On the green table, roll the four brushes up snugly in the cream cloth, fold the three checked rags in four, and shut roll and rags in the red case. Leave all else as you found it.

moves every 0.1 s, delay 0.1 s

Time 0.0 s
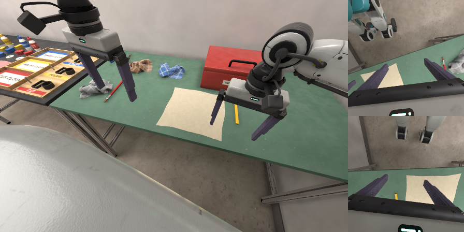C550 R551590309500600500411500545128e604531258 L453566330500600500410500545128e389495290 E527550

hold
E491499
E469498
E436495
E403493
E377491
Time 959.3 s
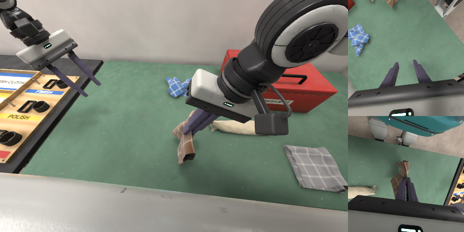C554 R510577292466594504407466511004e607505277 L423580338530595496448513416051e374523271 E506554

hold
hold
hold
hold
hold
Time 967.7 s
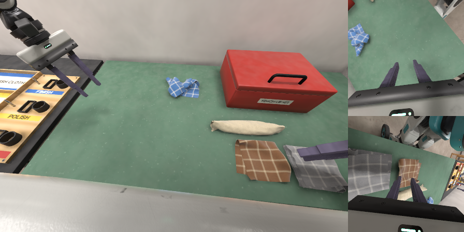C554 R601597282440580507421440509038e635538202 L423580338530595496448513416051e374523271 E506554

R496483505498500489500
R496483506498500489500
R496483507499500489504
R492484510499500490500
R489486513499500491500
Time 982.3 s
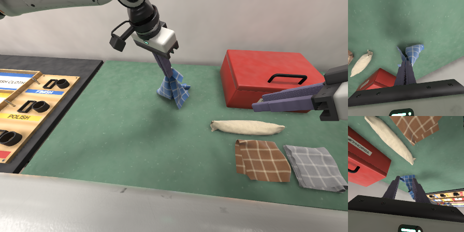C554 R561567310458576549423498436045e638532221 L496571350525593528424500565003e410510301 E506554

R487498507505489508500 L497489491501515498500
R487497506505490508497 L498489491501515498500
R486497506505490507497 L498490491500514498500
R486498506505490507497 L498489490500514497500
R487498506505489508500 L497489491501515497500e489502494
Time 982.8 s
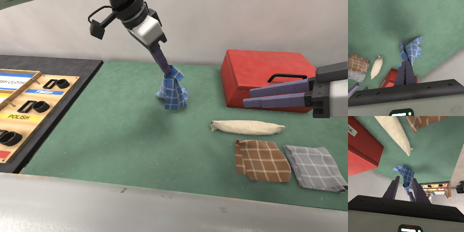C554 R554566314438564545438495422045e638533222 L494564345535591522445501583003e403513298 E506554

R487497506505489508500 L497489491501515498500
R487497506505490507500 L498488491501514498500
R487498506505490507500 L498489490501514497500
R487498505505490507500 L497489490501515497500
R487497505505490508500 L497489490501515498500
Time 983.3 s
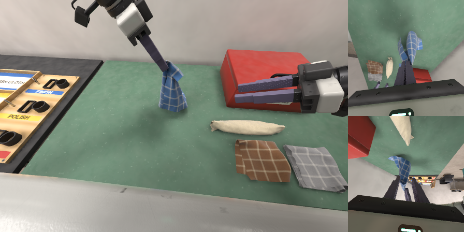C554 R546564317421550536456495411042e637533228 L493558340545589513470501595003e398514296 E506554

R488496506505490508500e497500518 L497489490501514498500
R488497506505489507500e497501520 L497489491501513497500
R487498505505489507500e497504521 L498493495500509498500
R488498504505490507500
R494498503503494505500
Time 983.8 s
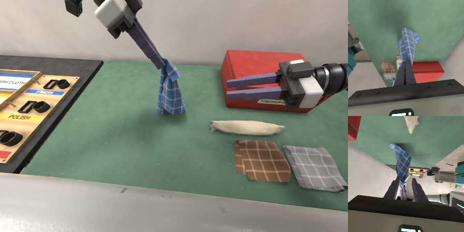C554 R539563320409535523475498403042e636534239 L491553335550586503494500600003e396516295 E506554

R498499501
hold
hold
hold
hold
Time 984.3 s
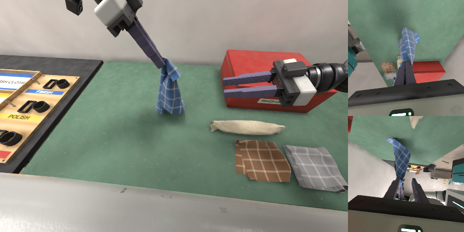C554 R537563321407531519480500402042e635535242 L491553335550586502494501600003e397516295 E506554

hold
hold
hold
hold
hold
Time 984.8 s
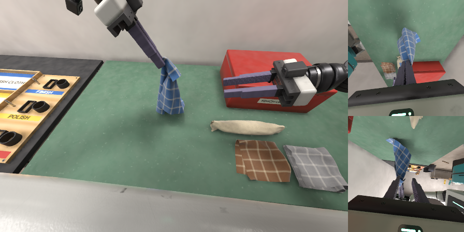C554 R537563321407531519480500402042e635535242 L491553335550586502494501600003e397516295 E506554

hold
hold
hold
hold
hold
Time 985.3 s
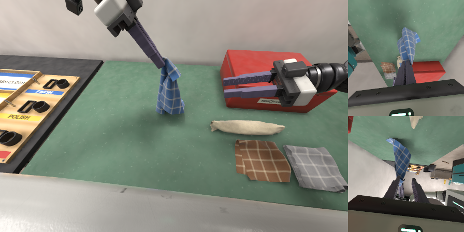C554 R537563321407531519480500402042e635535242 L491553335550586502494501600003e397516295 E506554

hold
hold
R496498501501501501500 L500500499501498495500
R492495502501502502497 L500501499501495490500
R490494502501503503500 L499501500501494488500
R491494503501503503500e499506500 L500500500501495488500
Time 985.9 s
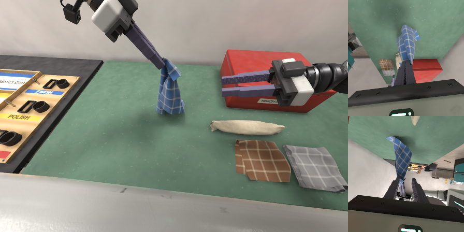C554 R535561321407529521478501402042e635536242 L491553335558581506490500599003e393519293 E506554

R492494503501503503500e499508501 L501500500501495488500
R491494503500503503500e499505502 L500500500501495488500
R491494502501502503500e499504502 L500500500501495488500
R491494502501502504500e499505502 L500500500501495488500
R491495503501503504500e499505502 L500500500500495488500
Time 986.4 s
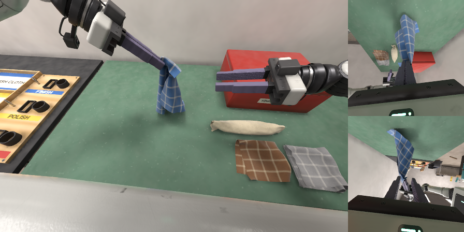C554 R530558323406523526474501404039e635538243 L492553335574566514480502598003e383526285 E506554

R491494503501503503497e498506503 L499500500500495487500
R490494502501503503497 L499500500501495487500
R491495503501503503497 L499500500501495488500
R491494503501502503500 L499500500501494488500
R491494503501502503500 L498500501501494488500
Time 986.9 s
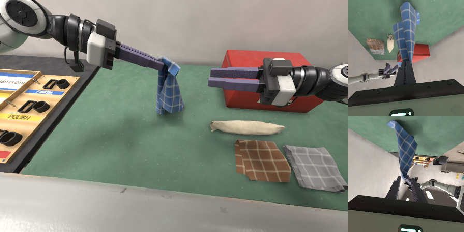C554 R525555325407517531468500405036e634541244 L491553335585547523471506596003e375533276 E506554

R491494502501503504500e499509501 L498500500501495488500
R491494502501503504500e499510501 L499499500501495488500
R492494503501502503500e498507504 L499499500501495488500
R492494503501502503500e498506504 L498499500501495489500
Re499503502 L499500500500497493500
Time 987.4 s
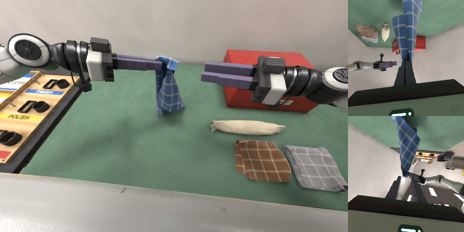C554 R520552326407510536464500407036e633544246 L490553335591527532464512592003e370538267 E506554

R498499500 L500500500
hold
hold
hold
hold
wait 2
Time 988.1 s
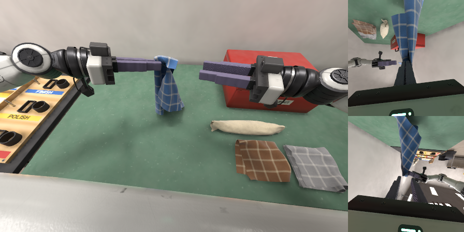C554 R519551326407509536463500407036e633545246 L490553335591523534463513592003e370540265 E506554

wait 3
R498500501495501502497
R495500501490502504500e498505503
R494500501488501505500e497509504
R495501502488501506500e498505504
R495501502488502506500e498503504
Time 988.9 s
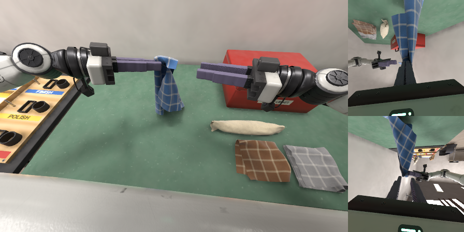C554 R518551327407509537462484409033e632547247 L490553335591523534463513592003e370540265 E506554

R494500501488502505497e498506503
R494500501489501505500
R495500502489501505500
R495500502488501505500e497504505
R494500501488502505497e497505504
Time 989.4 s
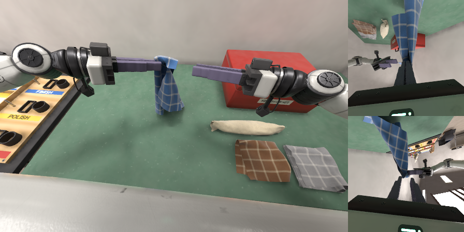C554 R514551328408508537463461416030e631549250 L490553335591523534463513592003e370539265 E506554

R494501501488502505500e498505503
R494501501488501505500
R495500502488501505500
R495500502488501505497
R495500501489502506500
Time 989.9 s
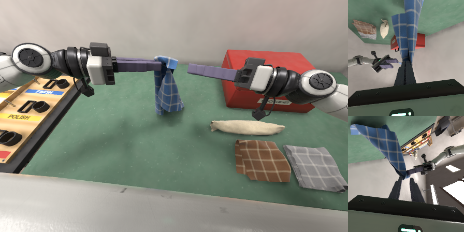C554 R511552328408508538465439429024e630550252 L490553335591523534463513592003e370540265 E506554

R494501501489502506500
R494500501488501505500
R494500502489501504500
R494500503493501503500
R493501502498500501497
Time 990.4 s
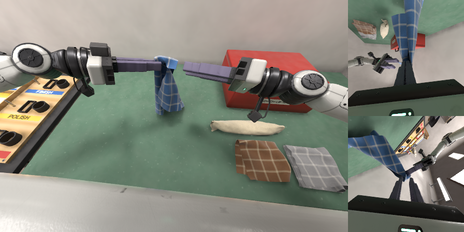C554 R508552329408507539470423444024e629548255 L490553335591523534463513592003e370540265 E506554

R492501503
R492500503
R493500503
R492501503
R492501503
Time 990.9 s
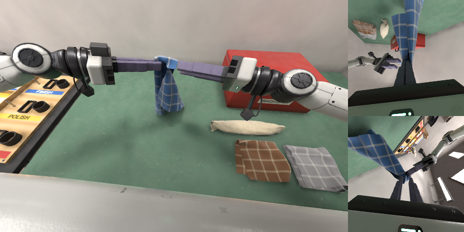C554 R504552331408507539471422445021e627548259 L490553335591523534463513592003e370540265 E506554

R493501504
R493501503
R492500503500500500497
R492500503
R493501503
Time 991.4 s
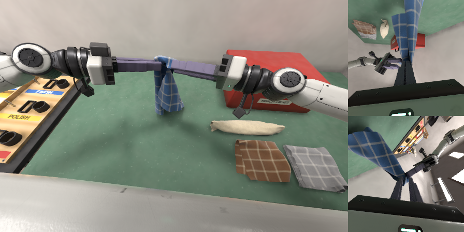C554 R499552332408507539471422444021e624547264 L490553335591523534463513592003e370540265 E506554

R496500502
hold
R500500500
hold
hold
hold
R500500500500500500482
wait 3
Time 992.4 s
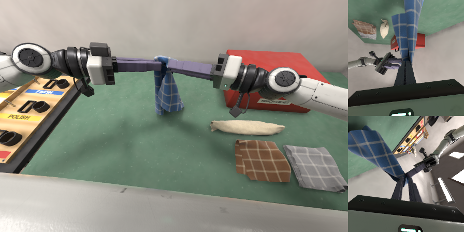C554 R498553333408507539471422444018e623547266 L490553335591523534463513592003e370540265 E506554

hold
hold
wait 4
L500500500501500500507
hold
L500500500500500500500
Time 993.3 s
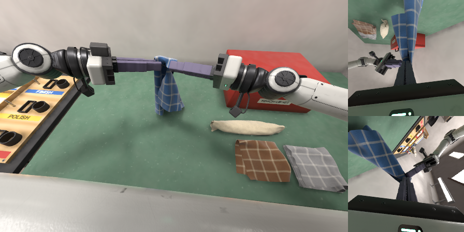C554 R498553333408507539471422444002e623547266 L490553335591523534463513592003e370540265 E506554

hold
hold
hold
L500500500500500500511
hold
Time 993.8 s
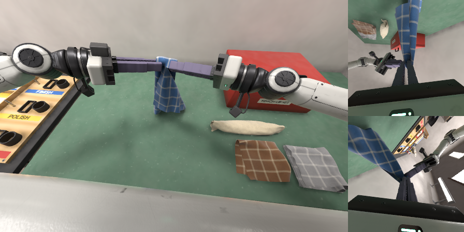C554 R498553333408507539471422445002e623547266 L490553335591523534463513592009e370540265 E506554

L500500500500500500510
hold
L498499499
L491498497
R500499500499500500500 L483497495500500500503
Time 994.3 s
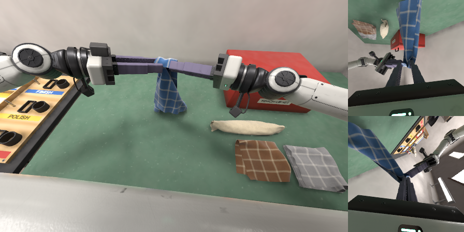C554 R498553333408507539471422445002e623547266 L490553335591523534463513592030e369540265 E506554

R501496500494500501500 L479496494
R502493500490500502500 L479495494
R502491500488500502500 L479495495
R502490500487500502500 L480497495
R502490500487500501500e500486501 L486501496501502500500
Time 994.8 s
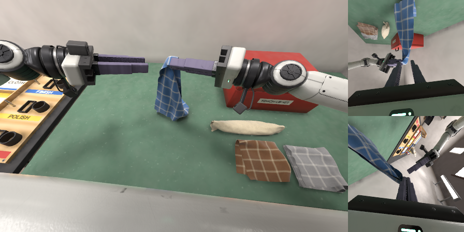C554 R499550333408510538472415455002e623541266 L479550332591523534463513592033e366537255 E506554

R502490499487500501500 L492505498501503500503
R502491500488500502500 L495506500502503500500
R502491500488499502500 L495506500502503500500
R502490499487499502500 L495506499502503500500
R502489499487500502500e499493501 L495506499502504501500
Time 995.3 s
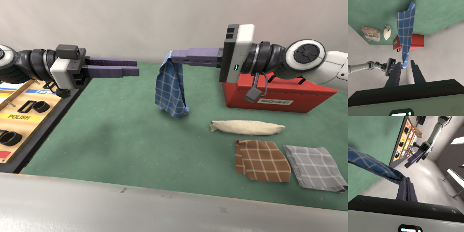C554 R500545333407516534475406477002e624534267 L474552331593522531467510594036e365537251 E506554

R502490500488500502500e499495501 L494507499502504501500
R501491500488500502500e498495502 L495506499502503500500
R501490499487500502500e499496501 L495506499502503500500e500499500
R502490499487500502500e499494501 L494506499502504500503
R502490499487501501500 L494506499502504500500
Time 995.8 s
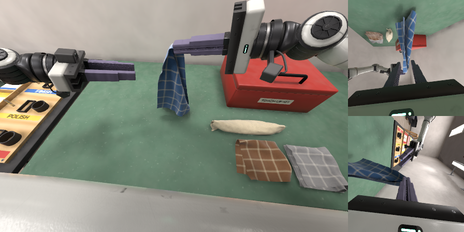C554 R501539333407521529479402500002e623530267 L471555330594522525473506596036e365537251 E506554

R502490500488502500500 L495508499501503500500
R503489499488502499500 L495507499502503500500
R503488499487502498500e498486500 L495506499502503500500
R503489499487503498500e497488501 L495506499502503501500
R502489500487503498500e498487500 L495507499502504501500
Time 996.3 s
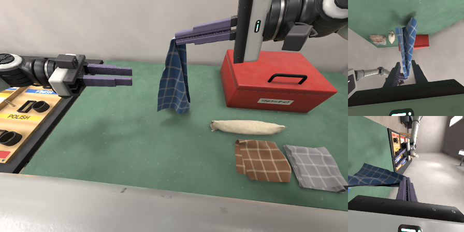C554 R502533332408528526478405524002e622523267 L468559330596520520479503598039e365538252 E506554

R502489499488503499500e496484500 L495507499502504500500
R503489499488502499500 L495507499501503500500
R503488499487502499500 L497505499501502500500
R503488499487503498500 L501503500500502500500
R502489499487503498500e494491504 L502503500500502500500
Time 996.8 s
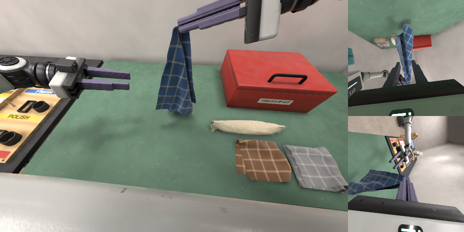C554 R504527332410536523478415547002e620515267 L465563329597521515485499599039e365539253 E506554

R502489499487502499500 L502503500500502500500
R503489499488502499500 L502503500500502500500
R503488498488503499500e494493504 L502503500500502499500
R502488498487503498500e493495506 L502504499500502499500
R502490499487503498500 L502504500500502500500
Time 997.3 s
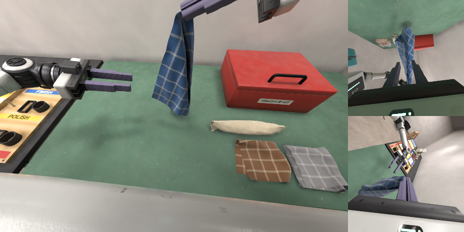C554 R505520331412544518478429567002e617511269 L467564329597520511489500599039e366541256 E506554

R502492500488504498500e494494504 L502503500500502500500
R502494499489505498500e495496503 L502503500
R501495499489506498500e495494502 L502504500500502500500
R501495500489507498500 L502504500500502500500
R501495500489507498500 L502503500500502499500
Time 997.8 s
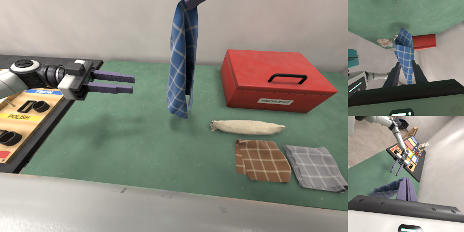C554 R506516330415551514482447583002e613507271 L468566329598520507493500600039e367542258 E506554

R501495499490506498500 L502503499
R501495499490507498500 L502503499500502500500
R502495499489507498500 L502503500500502500500
R502495499489506498500 L502503500500502500500
R501495499489506497500 L502504500500502500500
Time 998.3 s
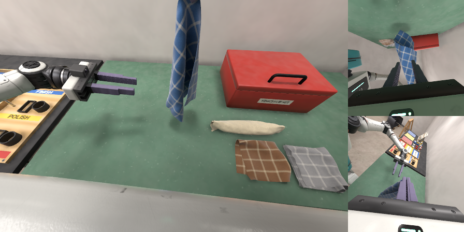C554 R507513330419557514492466594002e611502271 L469568329598519504496500600039e368544261 E506554

R501495499489507497500e492495504 L502504500500502499500
R501495499489507498500 L501503500500502499500
R501496500489507498500 L502503500e502507502
R501495499489506498500 L502503500500502500500e502509501
R501495498489506498500 L502504499
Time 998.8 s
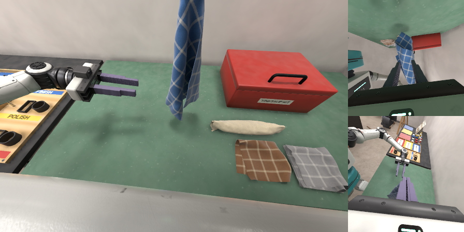C554 R508511330424564511503487599002e606498272 L470570329598518500500500600039e369546262 E506554

R501495499490506498500 L502503500500502500500
R501497499494504499500
hold
hold
hold
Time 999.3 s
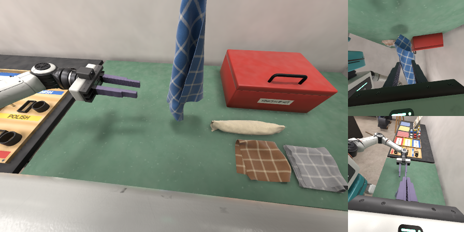C554 R508509329426567508511500599002e604495273 L471571329598518498503500600039e370549264 E506554

hold
hold
hold
hold
hold
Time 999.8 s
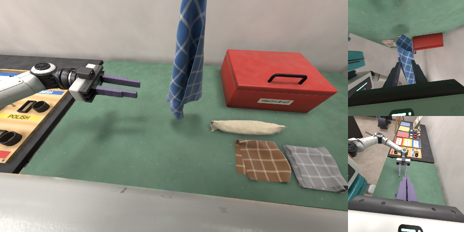C554 R508509329426567508511500599002e604495273 L471571329598518498503500600039e370549264 E506554

hold
hold
hold
hold
hold
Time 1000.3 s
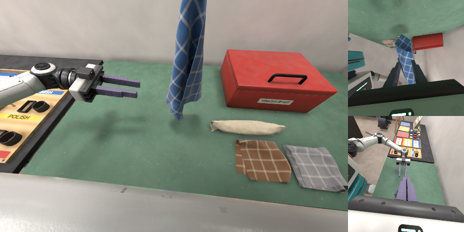C554 R508509329426567508511500599002e604495273 L471571329598518498503500600039e370549264 E506554

hold
hold
hold
hold
hold
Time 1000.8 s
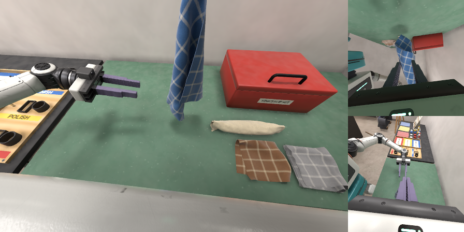C554 R508509329426567508511500599002e604495273 L471571329598518498502500600039e370549264 E506554

hold
hold
hold
hold
hold
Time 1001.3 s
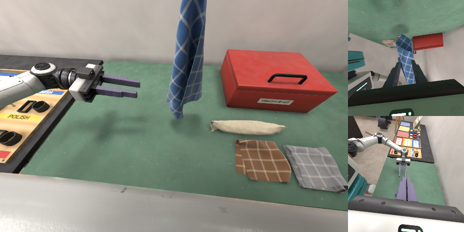C554 R508509329426567508511500599002e604495273 L471571329598518498502500600039e370549264 E506554

hold
R500500500500498496500
R501500500501496493500
R501500500501495492500
R502500500501494492500
R502500501501494492500
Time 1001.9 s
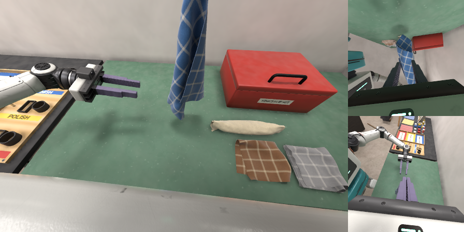C554 R509509329432573504505498600002e599492274 L471571329598518498503500600039e370549264 E506554

R502500501502495492500
R502501500502495492500
R502500500501495492500
R502500501501495492500
R502500501501494492500
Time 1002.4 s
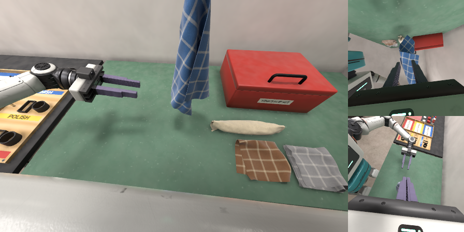C554 R510509330444583500494496600002e590489277 L471571329598518498502500600039e370549264 E506554

R502500500501494492500
R502500500502494492500
R502500500503491492500
R501501499504487493500
R501501499505486493500
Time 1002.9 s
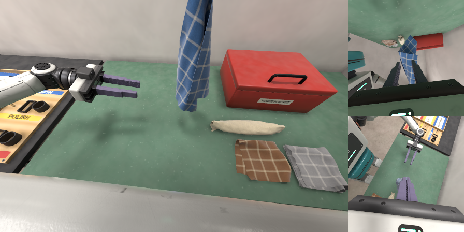C554 R511509330457590496479494598002e579486279 L471571329598518498502500600039e370549264 E506554

R501501500505486493500
R501500500505485494500
R501500499505485494500e483495500
R502500500505486493500
R501500500505486493500
